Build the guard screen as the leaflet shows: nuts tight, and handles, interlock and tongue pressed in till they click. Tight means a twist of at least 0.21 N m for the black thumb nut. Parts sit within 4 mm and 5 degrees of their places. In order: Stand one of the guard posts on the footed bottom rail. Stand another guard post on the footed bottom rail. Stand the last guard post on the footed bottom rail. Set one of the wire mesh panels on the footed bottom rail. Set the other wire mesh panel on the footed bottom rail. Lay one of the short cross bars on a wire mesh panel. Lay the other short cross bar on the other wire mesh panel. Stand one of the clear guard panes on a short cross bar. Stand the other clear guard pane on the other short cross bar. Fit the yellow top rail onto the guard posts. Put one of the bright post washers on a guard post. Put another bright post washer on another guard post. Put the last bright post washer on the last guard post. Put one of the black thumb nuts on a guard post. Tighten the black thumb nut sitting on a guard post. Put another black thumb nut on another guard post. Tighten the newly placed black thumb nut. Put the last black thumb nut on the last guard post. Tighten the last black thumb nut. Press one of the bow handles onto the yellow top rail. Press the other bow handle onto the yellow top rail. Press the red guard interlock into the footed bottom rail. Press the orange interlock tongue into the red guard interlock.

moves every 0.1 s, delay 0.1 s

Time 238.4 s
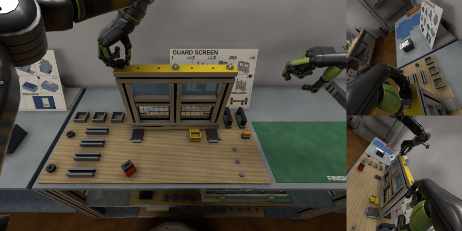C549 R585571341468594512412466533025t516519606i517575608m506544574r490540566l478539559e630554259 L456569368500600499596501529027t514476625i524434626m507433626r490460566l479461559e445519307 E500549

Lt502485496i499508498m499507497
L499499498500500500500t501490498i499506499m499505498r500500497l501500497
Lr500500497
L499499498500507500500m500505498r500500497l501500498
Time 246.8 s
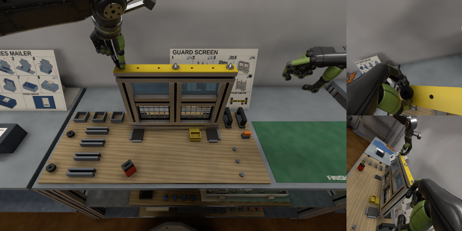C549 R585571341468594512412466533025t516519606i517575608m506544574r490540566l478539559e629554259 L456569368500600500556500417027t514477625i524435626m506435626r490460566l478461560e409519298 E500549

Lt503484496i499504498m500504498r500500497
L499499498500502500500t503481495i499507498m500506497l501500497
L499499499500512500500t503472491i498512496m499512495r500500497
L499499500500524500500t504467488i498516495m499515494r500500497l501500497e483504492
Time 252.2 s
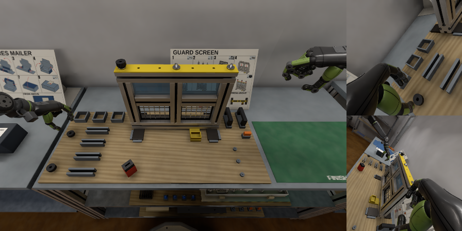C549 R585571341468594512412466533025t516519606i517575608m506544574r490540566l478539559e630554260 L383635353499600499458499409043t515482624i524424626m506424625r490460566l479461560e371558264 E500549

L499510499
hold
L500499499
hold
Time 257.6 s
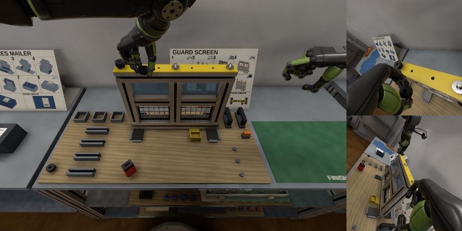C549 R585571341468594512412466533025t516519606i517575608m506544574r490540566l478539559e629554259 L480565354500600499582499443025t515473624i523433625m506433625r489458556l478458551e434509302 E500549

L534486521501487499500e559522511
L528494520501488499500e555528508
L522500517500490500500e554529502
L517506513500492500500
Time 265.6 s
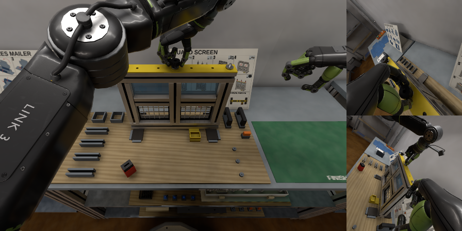C549 R584571341468594512412466533025t516519606i517575608m506544574r490540566l478539559e629554259 L500569368500600500596500471025t515474624i524434625m506434625r490460565l479461558e470527306 E500549

L498499499500509500500r500500497l501500497
L498499499500523500500t501487497m500506498
L498499498500533500500r500500497l500500498
L498499498500540500500
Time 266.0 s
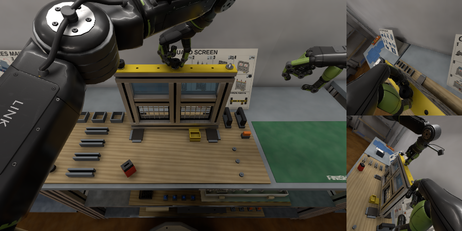C549 R584571341468594512412466533025t516519606i517575608m506544574r490540566l478539559e629554259 L500569368500600500590500456024t515474624i524434625m506434625r490460561l480461555e464525307 E500549

L498499499500546500500r500499497l500499498
L498499499500550500500
L498499499500551500500
L498499499499551499500t499487497r499499499l500499499
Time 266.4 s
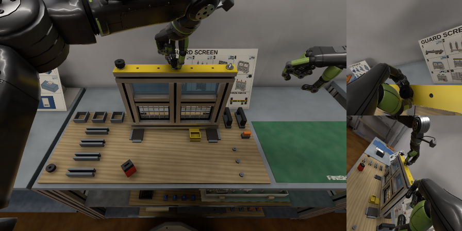C549 R584571341468594512412466533025t516519606i517575608m506544574r490540566l478539559e629554259 L501569368499600500543500410024t516474624i524434625m506435625r490459558l479460552e443523309 E500549

L498499499499551499500
L498499499500551500500
L498499499500550500500r500499499l500499499
L498499499500549499500
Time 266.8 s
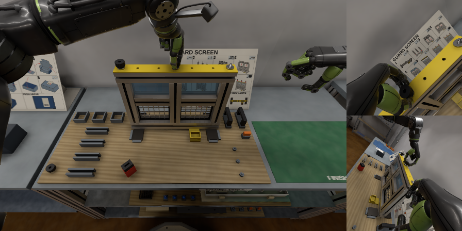C549 R585571341468594512412466533025t516519606i517575608m506544574r490540566l478539559e629554259 L501569367499600500469499405024t516473624i524434625m506434625r490458557l479459551e425529309 E500549

L498499499500548499500e497521504
L498499499499547499500
L499498499499548499500
L499498499499547499500t498489497i499508498r500499499
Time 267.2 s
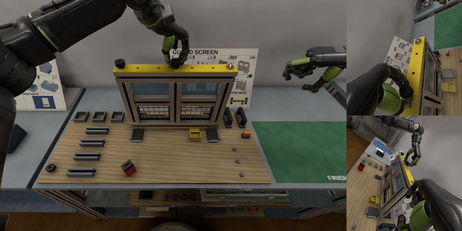C549 R585571341468594512412466533025t516519606i517575608m506544574r490540566l478539559e630554259 L501569367499600500410499456024t516473624i524433625m506434625r490458556l478458551e426540311 E500549

L499499498500542499500
L498499498500537499500e543493505
L498498498500529500500t499494498i500504499m500504499
L499498498500515500500t501499500i499500500m500501500
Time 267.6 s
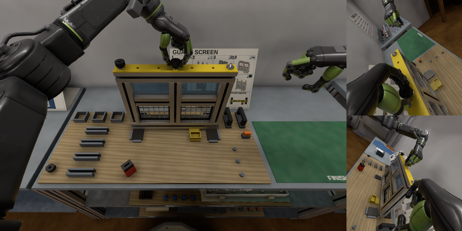C549 R585571341468594512412466533025t516519606i517575608m506544574r490540566l478539559e630554259 L501569367500600499400500508024t515473624i524434625m506434625r490457556l478458551e438540313 E500549

Lt501502500i500498500m500498500
Lt501503500i500495500m500496500
Lt500504500i500494500m500494500r500501502l500501501
Lt499504500m500494500r500504503l501503503
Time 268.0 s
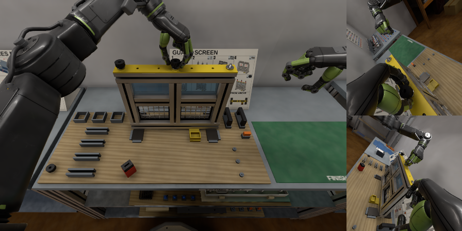C549 R585571341468594512412466533025t516519606i517575608m506544574r490540566l478539559e630554259 L501569368500600499402500521031t516476624i524430625m506431625r490457556l478458551e444539313 E500549

Li500498500m500497500r500501505l500501504
Lt499501500r500501504l500501503
L498499499501494500500r500500506l500500506
L498499498501480500500
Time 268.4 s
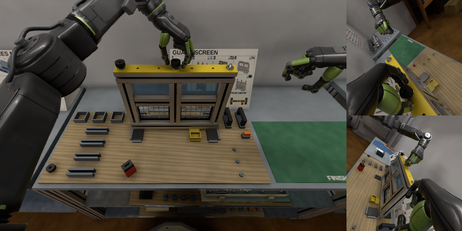C549 R585571341468594512412466533025t516519606i517575608m506544574r490540566l478539559e629554259 L501569368500600499402500521037t515479624i524427625m506427626r490459560l478460554e444539313 E500549

L497499498500469500500r500500504
L497499498500462500500e461498493
L499499499500456500500
L500499498500453499500
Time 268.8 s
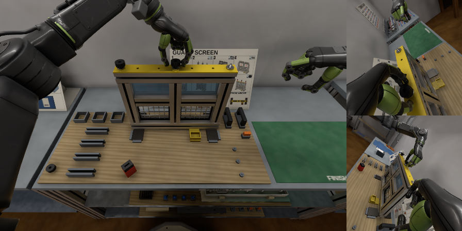C549 R585571341468594512412466533025t516519606i517575608m506544574r490540566l478539559e630554259 L500569368499600500404499473037t515480624i524427625m506427626r490460566l478461559e426538311 E500549

L500498498501452499500
L500499499501452500500e498474493
L500499499500452500500
L499499499500451499500
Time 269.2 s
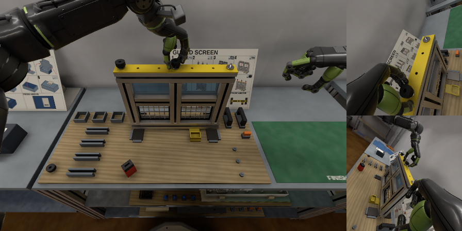C549 R585571341468594512412466533025t516519606i517575608m506544574r490540566l478539559e630554259 L501569368499600500445499417037t515480624i524427625m506427626r490460566l478460559e423529308 E500549

L499499499500450499500
L499499499500449500500e539481500
L499498499500448500500
L499498498501448500500
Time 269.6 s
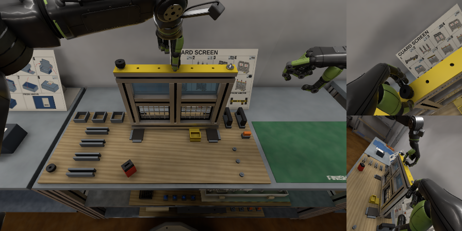C549 R585571341468594512412466533025t516519606i517575608m506544574r490540566l478539559e630554259 L501569368500600500515500401037t515480624i524427625m506427626r490460566l478460559e438521308 E500549

L499499498500449500500
L499499498499450500500t500493500i500507500m500508500e556514501
L499500497499456500500t500498500i500501500m500502500
L499501496499463500500t500493499i500502500m500503499r500500499l501500499
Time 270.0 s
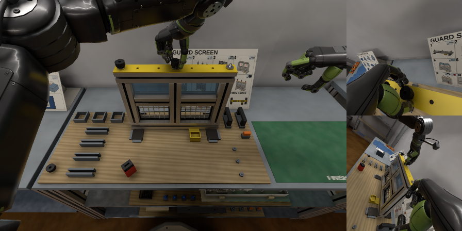C549 R585571341468594512412466533025t516519606i517575608m506544574r490540566l478539559e629554259 L500568368500600500578500438031t515477625i524430625m506431626r490460566l478460559e459525308 E500549

L499500497500469500500t501490498i499502499m500502498r500500497l501500497
L499500498500481500500t501488497i499505499m500504498
Lt502488497i499506499m500505499r500500497l501500497
Lm500505499r500500497l500500498
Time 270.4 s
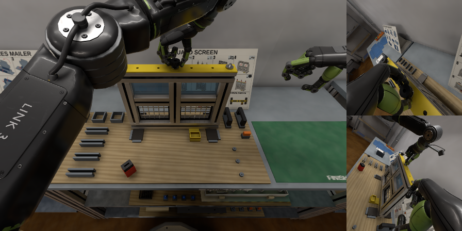C549 R584571341468594512412466533025t516519606i517575608m506544574r490540566l478539559e629554259 L501569368500600500595500470026t514473624i523431625m506432624r490460563l479460557e470528306 E500549

Lm500505499l500500498
L497499498500504500500r500500497l500500498
L498499499500517500500l500499498
L497499499500530500500t502489498r500499497l500499498
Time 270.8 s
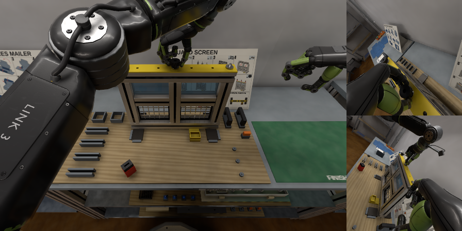C549 R584571341468594512412466533025t516519606i517575608m506544574r490540566l478539559e629554259 L500569368499600500594500465025t515473624i523433625m506433624r490460560l479460554e465527307 E500549

L497499499500538500500e457487505
L498499499500544500500
L498499499499549500500t500488497r499499499l500499499
L498499499499552500500e449500500
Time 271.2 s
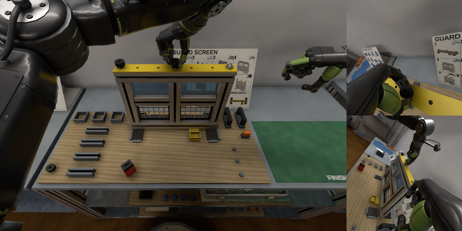C549 R584571341468594512412466533025t516519606i517575608m506544574r490540566l478539559e629554260 L500569368499600500559501419025t516473624i523433625m506434624r490459557l479459552e445523309 E500549

L498499499500552499500
L499499499500552499500t499489497i500504499r500499499l500500499
L499499499500552500500
L499499499500551500500e473519500
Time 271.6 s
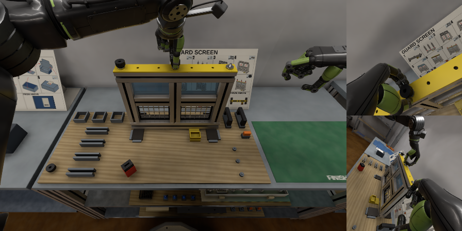C549 R585571341468594512412466533025t516519606i517575608m506544574r490540566l478539559e629554260 L501569368499600499486499401025t516473624i523432625m506433624r490458556l478458551e427528309 E500549

L499499499500550499500
L499499499500549499500
L499499499500548499500
L499498499500549499500
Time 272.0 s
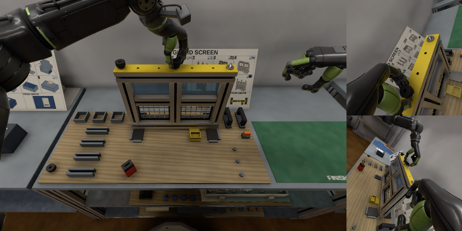C549 R585571341468594512412466533025t516519606i517575608m506544574r490540566l478539559e630554259 L501569368498600500424499435025t515473624i524432625m506433625r490458556l478459551e423537310 E500549

L499498498499549499500
L500499498500544499500
L500499498500539499500
L499498497500534499500t499492498i499504499m500503499
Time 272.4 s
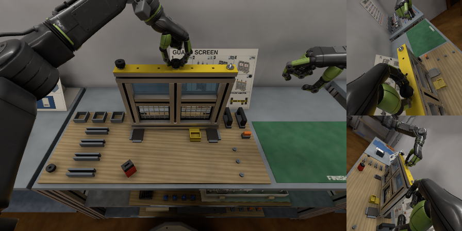C549 R585571341468594512412466533025t516519606i517575608m506544574r490540566l478539559e630554259 L501569368499600500401499489025t515473624i524432625m506433625r490458556l478459551e432541312 E500549

L499498497500521500500t500498500i500501500m500501500
L499498497500508500500t500501500i500499500m500499500
Lt501503500i500496500m500497500
Lt500503500i500496500m500496500
